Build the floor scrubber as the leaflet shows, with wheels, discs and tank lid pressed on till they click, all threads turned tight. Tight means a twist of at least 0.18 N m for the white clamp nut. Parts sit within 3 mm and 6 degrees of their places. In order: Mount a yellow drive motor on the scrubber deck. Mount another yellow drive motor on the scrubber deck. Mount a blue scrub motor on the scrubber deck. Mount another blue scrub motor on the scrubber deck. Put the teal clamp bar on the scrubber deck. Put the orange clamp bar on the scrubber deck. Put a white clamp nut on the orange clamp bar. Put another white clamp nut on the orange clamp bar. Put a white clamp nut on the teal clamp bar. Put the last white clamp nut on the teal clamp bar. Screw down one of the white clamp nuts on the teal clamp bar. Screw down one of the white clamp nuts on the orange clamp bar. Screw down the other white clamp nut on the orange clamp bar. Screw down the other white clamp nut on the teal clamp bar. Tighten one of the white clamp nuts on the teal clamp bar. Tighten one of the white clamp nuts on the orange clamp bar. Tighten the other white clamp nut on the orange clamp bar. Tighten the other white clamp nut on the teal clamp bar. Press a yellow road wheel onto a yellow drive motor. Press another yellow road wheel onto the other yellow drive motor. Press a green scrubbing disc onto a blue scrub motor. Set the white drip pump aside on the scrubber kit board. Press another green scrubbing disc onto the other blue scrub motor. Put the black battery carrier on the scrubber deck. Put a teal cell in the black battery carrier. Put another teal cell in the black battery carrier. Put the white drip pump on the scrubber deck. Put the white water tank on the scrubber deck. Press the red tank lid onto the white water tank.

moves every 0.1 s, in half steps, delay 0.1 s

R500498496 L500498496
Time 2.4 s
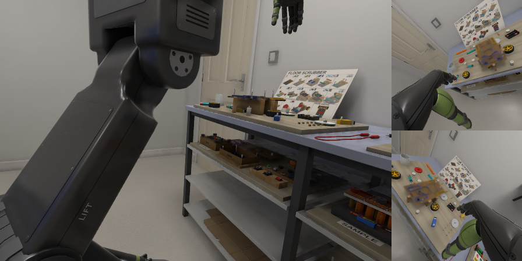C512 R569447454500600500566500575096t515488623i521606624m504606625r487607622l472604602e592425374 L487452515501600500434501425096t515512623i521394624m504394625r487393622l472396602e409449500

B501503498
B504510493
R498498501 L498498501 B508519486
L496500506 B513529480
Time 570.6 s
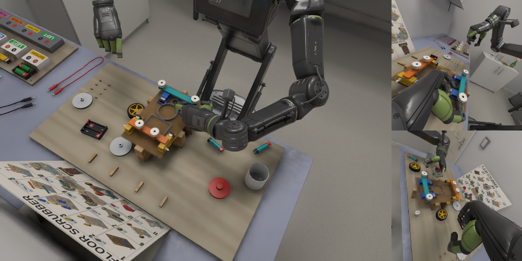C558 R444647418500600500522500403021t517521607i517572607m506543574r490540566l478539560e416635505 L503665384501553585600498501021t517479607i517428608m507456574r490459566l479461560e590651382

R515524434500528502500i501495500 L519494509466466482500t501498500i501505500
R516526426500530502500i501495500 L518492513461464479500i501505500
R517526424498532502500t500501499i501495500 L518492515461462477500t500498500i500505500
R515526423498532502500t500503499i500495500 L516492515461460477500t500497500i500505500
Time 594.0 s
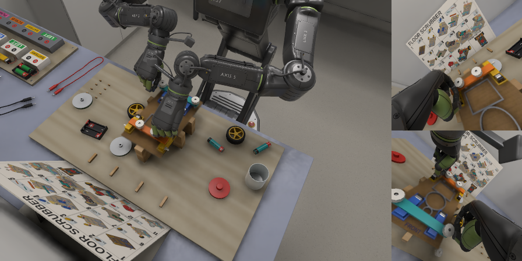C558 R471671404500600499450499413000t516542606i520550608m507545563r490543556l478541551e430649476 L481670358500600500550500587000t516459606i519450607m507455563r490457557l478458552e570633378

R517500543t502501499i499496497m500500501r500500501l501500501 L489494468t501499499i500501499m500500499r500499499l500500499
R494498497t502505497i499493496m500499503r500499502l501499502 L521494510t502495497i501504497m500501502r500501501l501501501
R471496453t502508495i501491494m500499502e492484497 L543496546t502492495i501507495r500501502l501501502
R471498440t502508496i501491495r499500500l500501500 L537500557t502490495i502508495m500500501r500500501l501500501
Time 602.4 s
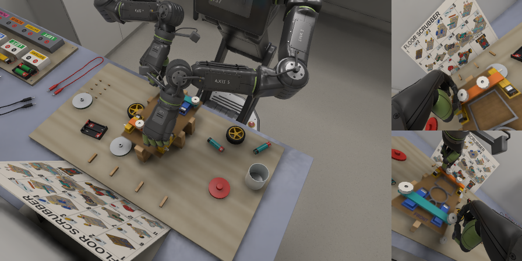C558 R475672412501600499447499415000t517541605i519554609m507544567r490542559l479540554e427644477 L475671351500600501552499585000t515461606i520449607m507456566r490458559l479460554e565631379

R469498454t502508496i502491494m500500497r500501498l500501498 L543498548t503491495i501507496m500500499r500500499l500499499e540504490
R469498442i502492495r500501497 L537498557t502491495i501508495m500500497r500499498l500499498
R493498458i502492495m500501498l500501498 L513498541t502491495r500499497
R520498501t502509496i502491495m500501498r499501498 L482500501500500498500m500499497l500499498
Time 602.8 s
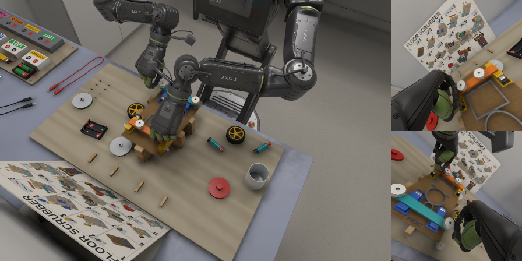C558 R471672406501600499448500415000t517541605i519551607m507544565r490542558l478541553e427643477 L481670357499600500553501585000t517460606i520450607m507456566r490458559l478459553e571632378

R539498555t502506497i502494496m500501498r499501498l500501498 L453500454t503490495i502508495r500499498
R541500572t502500500i501498499m500501497r500501498l500501498 L457496444t502495498i501503498m500500497r500499498l500499498
R525502545t502500499i500495497m500500501r500500501l501500501 L485494471t501499499i501502499m500500499
R502500498t501504497i498491495m500499503r500499502l501499502e495492503 L519494509t503495498i501503498m500501502r500501501l501501501
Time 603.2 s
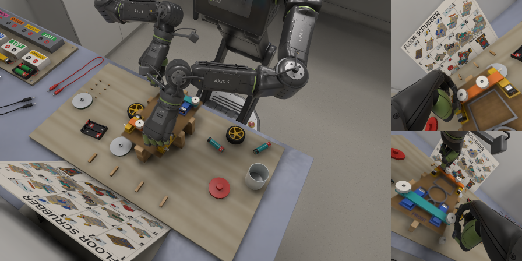C558 R474672412500600499447499415000t517543605i522552608m507545562r490543555l478542550e427645477 L475671351500600500552499585000t516460606i519450607m507455563r490457556l478458551e565631379

R473498455t502507496i501491495m500499502 L543494546t503492495i501507495
R473496443t502509496i500491495r500500499l500499500 L537498555t503491495m500500501r500500501l500500501
R493498456t502509496m500501499l500500499 L513500541t502490495i501508495r499499499
R518500501 L482500499m500499499l500499499e479492503
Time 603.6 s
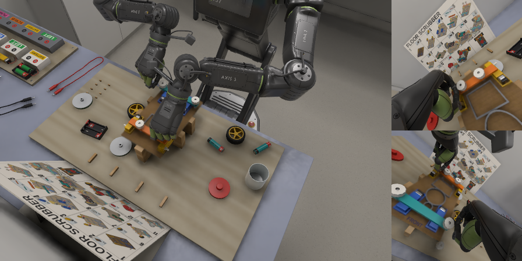C558 R471672406501600499448500415000t516541605i519550607m507544564r490543557l478541552e427643477 L481670358499600500553500585000t516459606i520450607m507456564r490458557l478459552e571633378

R539500557t503506497i502494496m500501498r500501498l500501499 L453498454e452482508
R539500571t503500499i501499498m500501497l500501499 L455496442t502495497i501504497m500499497r500499498l500499498
R525502547t502500499i499494496m500499501r500500501l501500501 L483494471t502499499i501500499m500500499r500500499l500500499
R506500499t501503498i497491495m500499503r500499503l501499502 L522494512t503496497i501503497m500501502r500501502l501501502
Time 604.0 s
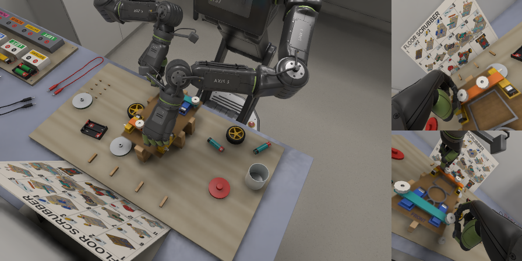C558 R473672412500600499446499416000t517543605i524554609m507546562r490543555l478542550e427644477 L475671351501600501552499585000t515459606i520450607m507455563r490457556l478458551e565631379

R477498458t502507496i500490494m500499502r500499502l501499501 L547494546t504492495i501507495r500501502l501501502
R473496443t502508496i500491495r499500500 L537498555t503491495m500500501r500500501
R493496456t502509496m500500499r500501499l500501499 L510500538i501508495r500499499l500500499
R516498499r500501499e506496487 L480500499m500500499
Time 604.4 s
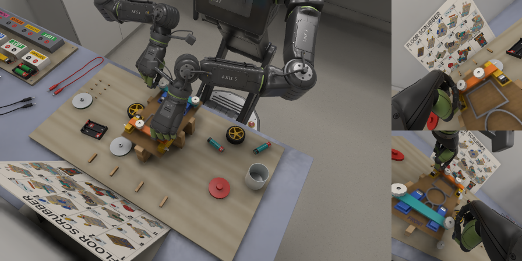C558 R471672406501600499448500415000t516541605i520550607m507545564r490542557l479541552e427644477 L481670358499600500553501585000t516459605i520449607m507455564r490458557l478459552e571632378

R537500555t503506497i502494496m500501498r500501498l500501499e502504502 L455500452m500500499
R539504571t503500499i501498498m500501498r500501498l500501498 L457498444t503493496i501506496m500499498r500499498l500499499
R524510551t502499500i500491496m500500501r500499501l500499501 L483496471t502498499i500501499m500499498l500499499
R509510510t501501499i497483491m500499503l501499502 L522492512t503495498i501504498m500500501r500501501l501500501
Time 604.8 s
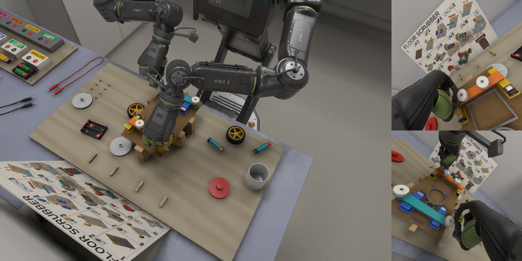C558 R473671410500600498446498416000t518545603i525560611m507545562r490544555l478542550e427644477 L475671351500600501552499585000t515459606i519450607m507455563r490457556l478458551e565631379

R476496460t501506497i500489493m500499502 L547492548t504492496i502507496
R471496444t502508496i502491494l501500500 L539498555t504490495i502509495e534504493
R491498458i502491494m500501499r500501499l500500499 L510500536t503490495r500500499
R516500501 L478500496i502508495m500500499r500499499l500500499
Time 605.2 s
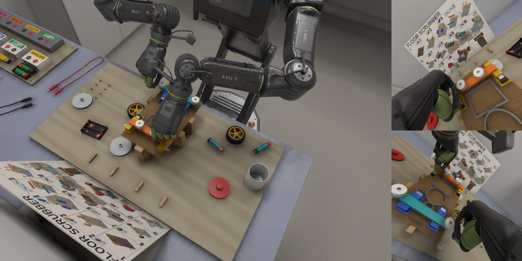C558 R471672406501600499448500415000t517541605i519551608m507544564r490542557l479541552e427643477 L481670358499600500553501585000t516460606i519450607m507455563r490458557l478458552e571633378

R539500555 L453500452
R541502570t502503498i501496497m500501497r499501498l500501498 L457498444t502495497i501504497m500499497r500499498l500499498
R521504544t502500499m500500499r500500499l500501500 L485494471t502499499i501500499m500500499r500500499l500499500
R492498499t501504498i502491495m500499501r500499501l501500501e493492507 L520494512t503495497i501503497m500501503r500501502l501501502
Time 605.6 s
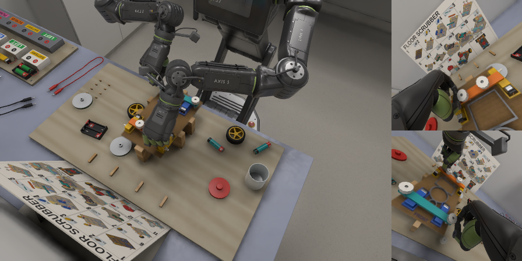C558 R475672412501600499448500415000t517543605i519553608m507546562r490543556l478542551e427645477 L475671351500600501552499585000t516460606i519450608m507455562r490457556l478458550e565631379

R468498458t502508496i502490494e492484501 L543496548t503492495i502507495
R471498444 L537498555t502490495i501509495m500500501r500500501l501501501
R493496458t502508496r500500499 L514498539
R518498499r500501499 L486498502r500499499l500499499
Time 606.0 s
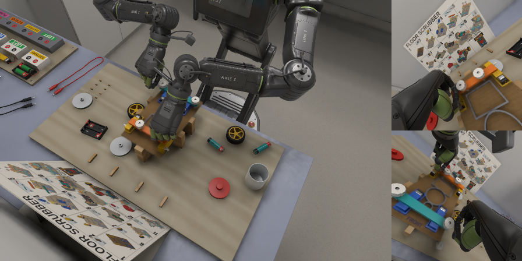C558 R471672406501600499448500415000t517542605i519551608m507545563r490543557l479542551e427643477 L481671358499600500553500585000t516459606i519449607m507456564r490458557l479459552e571633378

R535498548m500500499l500500499 L460500463e458486507
R534502562t503503498i501495497m500501498r499501498l500501498 L461496453t502496497i501504497m500499497r499499498l500499498
R516504539t503499500i501495498m500501499r499500499l500500499 L486494475t501499499i500499499m499500500r499500499l500500499
R491500503t501502499i501493496m499500502r500499502l500499502 L519494509t501497498i500502498m500501503r500501502l501501502
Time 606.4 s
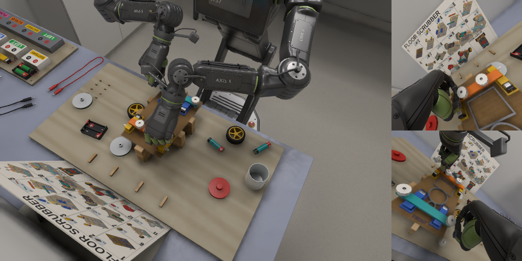C558 R474672410501600499447499415000t517544605i519553609m507545562r490543556l478542550e427644477 L476671352500600500552500585000t517459606i520451608m507455563r490456556l478458551e566631379

R469496466t502507496i502491494 L538496537t502492495i501507495
R466498460t502509496i502491494r500500501l500500501 L538498539t502491495m500500501r500500501l500500501
Rm500500499 L521498520i502508495m500499499r500500499
R496498497r500501499 L505498505m500499498l500499499
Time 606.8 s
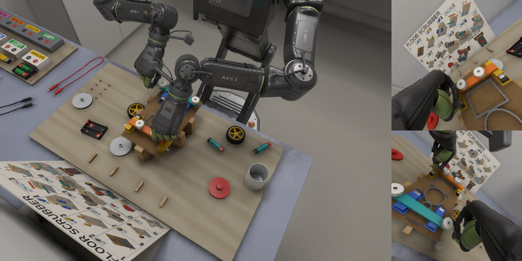C558 R470672406501600499448500415000t517542605i519551608m506545564r490543557l478541552e426643478 L482671357500600500553500585000t516459606i519449607m507456565r490457558l478459552e572633378

Rl501500499 Lr500500499
Rt501503498i501495497m500501498r500501498l500501498 Lt502493496i501506496m500500498r500499498l500499498
Rt501502500i501498500 Lt502498499i501501499m500499497r500499498
Rt501493508i499509510m500495507r500500499 Lt502499499m500500501r499500500l501501500
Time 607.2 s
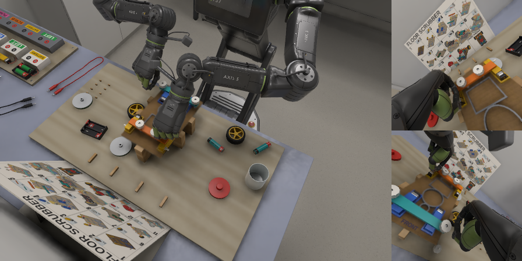C558 R469672406501600499448500415000t517542605i519551608m506545562r490544556l478542551e426643478 L482671358500600500553500585000t516459606i519449607m507455563r490457556l478458551e572633378

Rt499474518i499531518m499504540r500498502l500499501 Lt501499499m500501503r500501503l501502503
Rt498454517i502547514m499537560r500496505l501498504 Lt501499499i500501499m500502505
Rt497456508i504542504m501563550r500499506l502497507 Lr500501503l501501503
Rt499472499i504521498m501555522r500499508l501498505 Lm500500503r500501502
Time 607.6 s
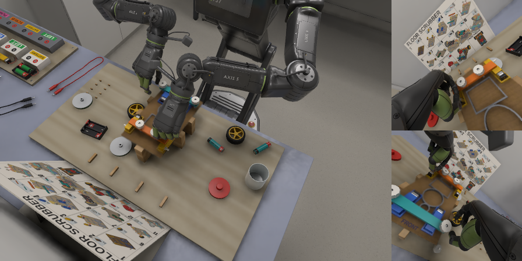C558 R469672406501600499448500415035t517516623i519583627m505549603r490541557l478541551e426643478 L482671358500600500553500585000t517460606i520449607m507456565r490458558l478459553e572633378

Ri503509498
Rt500495499m500510499r500499503l500500502 Ll500500501
Rt500498500r500500502
Rl500500502
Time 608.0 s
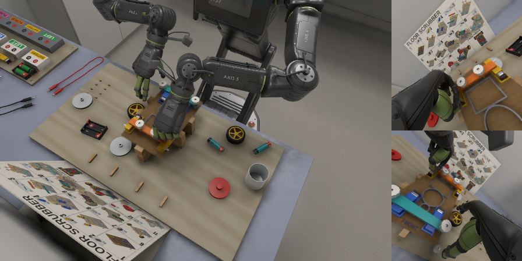C558 R469672406501600499448500415096t515488623i523606624m506604625r490540565l478539557e426643478 L482671358500600500553500585000t517460606i520449607m507456568r490458560l479460554e572633378

Ri500501499
Rl501500502
R504488501500490500500t500512502i500488501m500487501 L517490505500508500500
R506472501500476500500m500487500 L547474510500520500500
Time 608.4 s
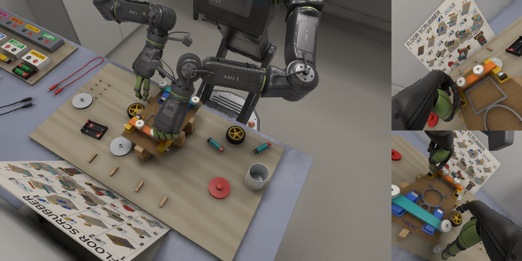C558 R469672406501600499448500415096t515487623i523603625m506606625r490540566l478539559e426643478 L482671358500600500553500585000t517460606i520449607m507456568r490459560l478460555e572633378

R512464502500460500500t500513501i500491499m500488500e481472517 L577460515500534500500
R516466503500444500500t500508500i500492499m500488500 L598448520500544500500
R518472503500438500500t500506499i500490499m500488500 L610442522502548500500e625472503
R516476503500438500500t500506499i500488500m500488500 L609442524502550500500e628466513
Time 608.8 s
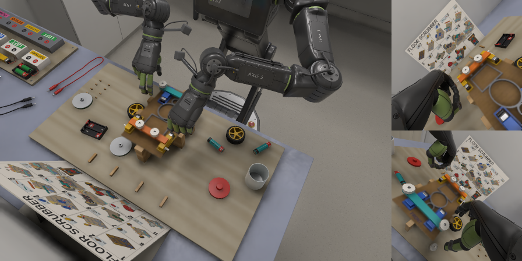C558 R471666406500600500474500403073t515502625i523590625m506590625r490540566l479539560e423639481 L497663360500600500570500571000t517460606i520449607m507456568r490459560l478460555e590630376

R514480502500436500500t500510500i500489500m500495500 L609442524502550500500e618472524
R514480500500436500500t500512500i500495500m500495500 L608442522502550500500
R514480500498438498500t500502500i501500500m500499500 L592450519500544500500
R512482502500442498500t500505500i500497500m500495499r500500498l500500499 L570462516500534500500
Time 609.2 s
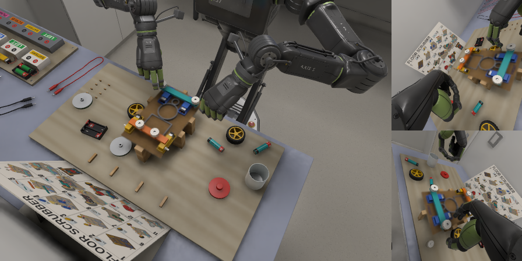C558 R474662406500600500522500402050t515513624i523577625m506579625r490540566l479539560e420635485 L521651365500600500591500541000t517460606i520449607m507456568r490459560l478460555e616624380

R510486504500444500500t499500500i500500501m500499500r500500499 L545474512502522498500
R512490502500448500500t500508500i500497500m500497500r500500499
R510500502500456500500t500503500i500499500m500500501r500500501l500500501
R508514503500466500500t501506499i500496499m500497499r499500500l500499500 L500498502500500500500
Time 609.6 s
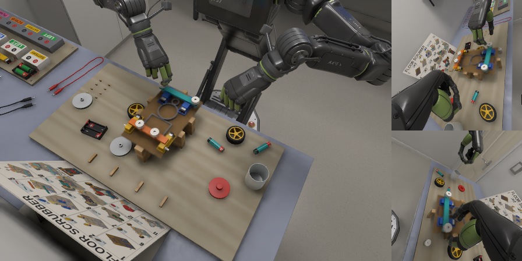C558 R477659406500600500559500419044t515517624i524576626m506576625r490540565l479539559e421634484 L531646367500600500597500525000t517460606i520449607m507456568r490459560l478460555e625622384

R503518505500478500500t500499500i500501500m500501500r500500501l500500501
R501510504i500501500m500501500
hold
hold
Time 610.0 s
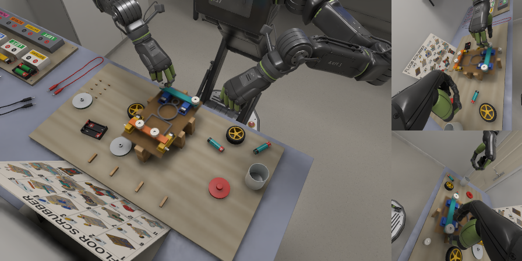C558 R478662406500600500572500431041t515519624i524575625m506575625r490540566l479539560e422636483 L531646367500600500597500525000t517460606i520449607m507456568r490459560l478460555e625622384

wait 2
Li500501500
L498498502
hold
R498498502 L499498504t501499499
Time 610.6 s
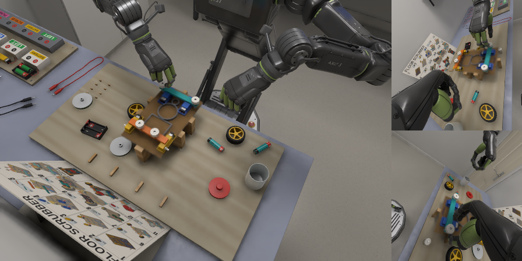C558 R478662406500600500572500431042t515518624i524575625m506576625r490540566l479539560e422636483 L531646367500600500597500525000t517460606i520448608m507456568r490459560l478460555e625622384

hold
hold
R499510506t500504500i500496500m500496500
R497524506t500505500i500498500m500498500r500500499l500500499
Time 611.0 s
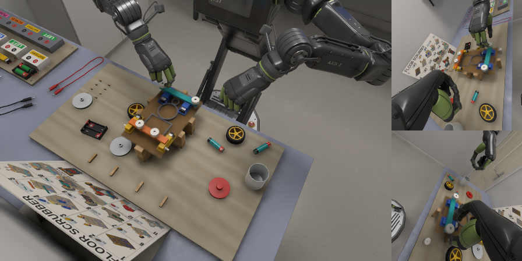C558 R478662406500600500572500431042t515518624i524575625m506575625r490540566l479539560e422636483 L531646367500600500597500525000t517460606i520448607m507456568r490459560l478460555e625622384

R497528506t500503500i500497500m500497500 L500498502
R499524504t500505499i500498500m500497500
R502512502t500500499i500501500m501500500
Rt500499500i500499500m500499500r500500501
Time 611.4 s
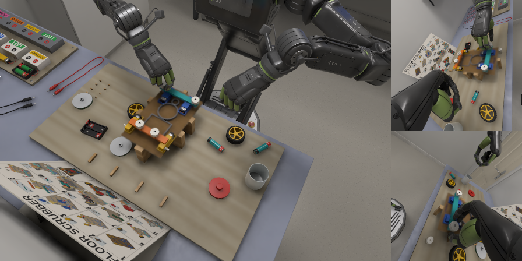C558 R477668406500600500572500431032t515524624i524571625m506571625r490540566l478539559e422639485 L531646367500600500597500525000t517460606i520448607m507456568r490459560l478460555e625622384

R500498502i500499500
Ri500499500
Rt500504500i500495500m500495500
hold
Rt500504500i500495500m500495500
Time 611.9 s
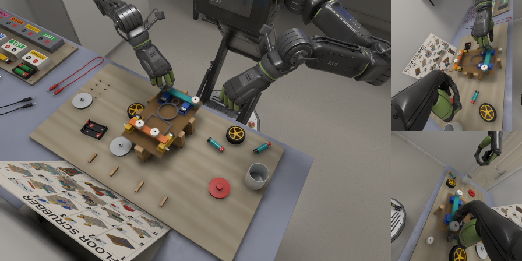C558 R477668406500600500572500431030t515524624i524568625m506568625r490540566l478539559e422639485 L531646367500600500597500525000t517460606i520448607m507456568r490459560l478460555e625622384

Rt500504500i500495500m500495500
Ri500495500m500498500
Rt500504500i500501500m500501500 Li500502499
Rt500504500i500501499 Lt500498499
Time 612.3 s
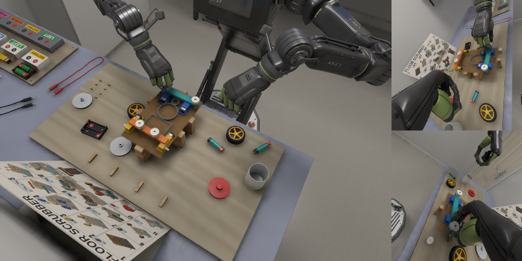C558 R477668406500600500572500431022t515528624i524564626m506565626r490540566l478539559e422639485 L531646367500600500597500525000t517460606i520448607m507456568r490459560l478460555e625622384

Rt500499500i500498500m500499500
Rt501511497i499490498m500492497r500500498
Rt502525490i498484495m499485494r500500497l501500497
Rt504535484i497481493m499481492
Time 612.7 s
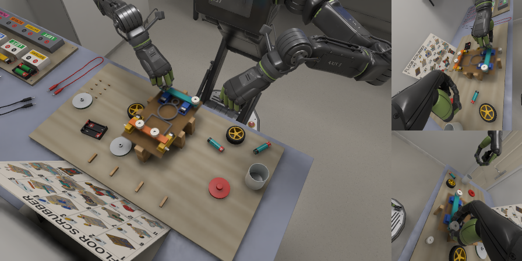C558 R477668406500600500572500431018t515531624i524563625m506565625r490540565l478539559e422639485 L531646367500600500597500525000t517460605i519449607m507456568r490459560l478460555e625622384

Rm499483492r500500497
Ri496482493m500483492r500500497l501501498
Rr500500497l501501498
Rr500500497l500500498
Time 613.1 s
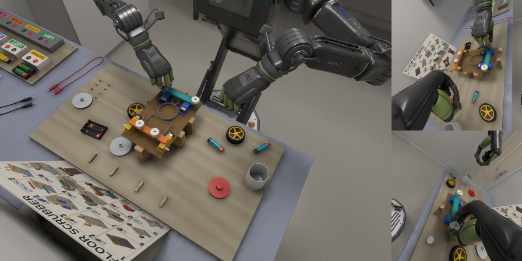C558 R477668406500600500572500431016t515532623i524562625m505564625r490540562l479540555e422639485 L531646367500600500597500525000t516460605i519449607m507456568r490459560l478460555e625622384

R500498502500504500500r500500497l500500498
R500498500500522500500
R500498500500542500500r500501498l500501498
R500498502500552500500
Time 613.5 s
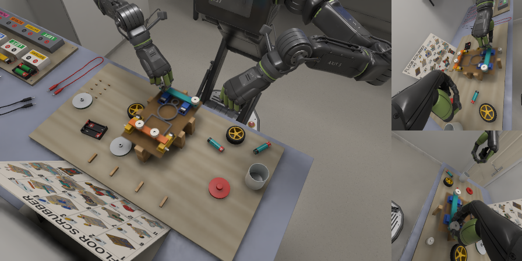C558 R477668406500600500564500423016t513532624i523562625m506564625r491540559l479540553e421639485 L531646367500600500597500525000t516460605i519449607m507456568r490459560l478460555e625622384

R498498502500552500500
R498498500500552502500t511534484m499481491r499501499l500501499
R496498499500552502500
R496498499500540500500t515534484r499501499
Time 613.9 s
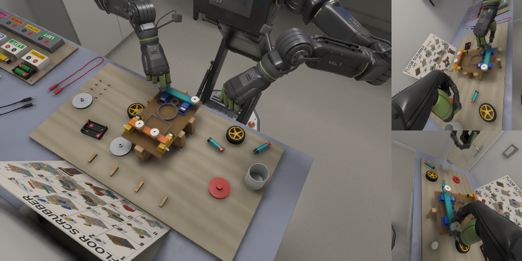C558 R478668406500600500531500405015t508533623i523560625m505565625r490541557l478541551e421639486 L531646367500600500597500525000t516460605i519449607m507456568r490459560l478460555e625622384

R498498500500526500500
R496498501500520502500t516534484r500501499
R500498502500494500500 Li501501499
hold
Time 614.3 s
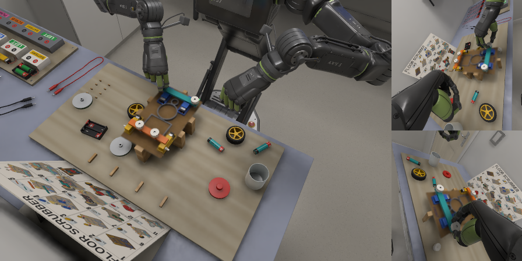C558 R478668406501600499515499401015t508533623i523559625m505565625r490542556l478542551e422640485 L531646367500600500597500525000t516460605i519449607m507456568r490459560l478460555e625622384

Rt517534483
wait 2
Rt510520493i498491497m500489496
R498496502t501502500i500499500m500499500
Rt500498500i500502500m500502500
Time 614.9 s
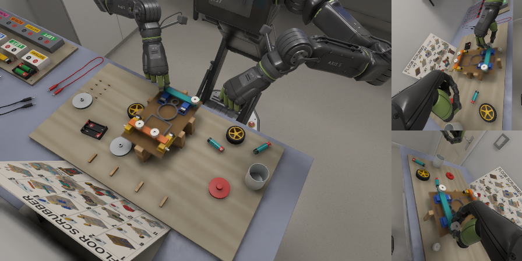C558 R478668406501600499521499402015t509532623i523560625m505565625r490542556l478542551e422640485 L531646367500600500597500525000t517460605i520449607m507456568r490459560l478460555e625622384

R499496504t500497500i500504500m500504500
R499488504t502491500i500509500m500509500r500499502l500499501
R500480502t505486501i500514500m501512500r500499504
R502470502t505490501m501506500r500499503l500498505
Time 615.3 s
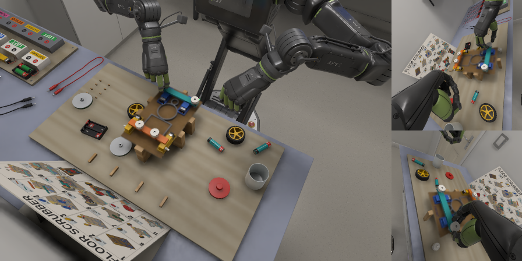C558 R478667406501600500520499402026t509527623i524565625m505570625r490542557l478541551e422640485 L531646367500600500597500525000t517460605i520449607m507456568r490459560l478460555e625622384

R502468502t504496501i500505500r500499506l500499504
R502478502t502500500l501498504
R500490502r500499504l501499503
Rr500500502
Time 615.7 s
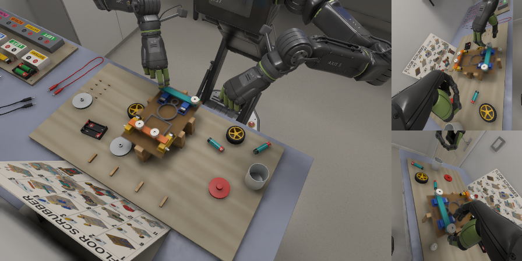C558 R478662406501600500520499402043t514518624i524576625m506576625r490540563l478539556e422637484 L531646367500600500597500525000t517460605i520449607m507456568r490459560l478460555e625622384

Rr500500502l500500502 Lt501498500
R498498498
R489498470500494500500
R476496437500490500500
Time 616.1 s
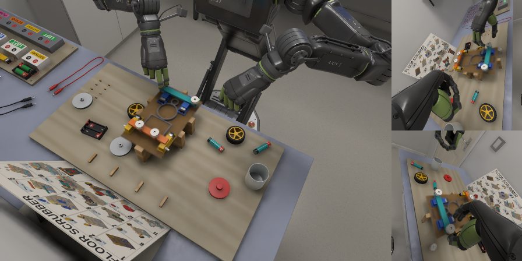C558 R477661405501600500521499402043t515518624i524575625m506576625r490540566l478538559e422637483 L531646367500600500597500525000t517460606i520448607m507456568r490459560l478460555e625622384

R467494407500486500500
R462494390498484500500
R461494384498482502500
R460494388498482502500
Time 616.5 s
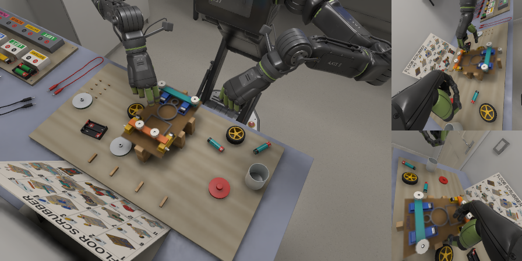C558 R470661384501600500531500405043t515518624i524575625m506576625r490540566l478538559e426636473 L531646367500600500597500525000t517460606i520448607m507456568r490459560l478460555e625622384

R467498405498486502500
R473502429498490502500
R484500461
R494498489498498500500
